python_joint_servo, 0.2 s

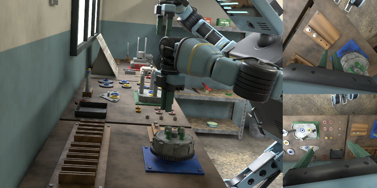R joints 169 49 -97 92 -58 115 -131, 458 -295 362, 0 0 -100, 0 100 0, 110. L joints 128 18 -82 86 93 -99 86, 544 50 129, 0 -1 -100, -29 96 -1, 16. Torso joints 287. Base. Camera 946 1064 434, -28 -93 -24, -96 27 8
right.servo_j([2.946, 0.853, -1.690, 1.612, -1.020, 2.002, -2.291])
right.gripper.move(0.110)
left.servo_j([2.237, 0.309, -1.433, 1.509, 1.626, -1.721, 1.506])
left.gripper.move(0.016)
torso.move(0.287)
base.move(0.000, 0.000, 0.000)

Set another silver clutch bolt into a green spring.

right.servo_j([2.943, 0.855, -1.691, 1.615, -1.021, 1.998, -2.291])
left.servo_j([2.206, 0.221, -1.458, 1.450, 1.598, -1.679, 1.697])
torso.move(0.288)
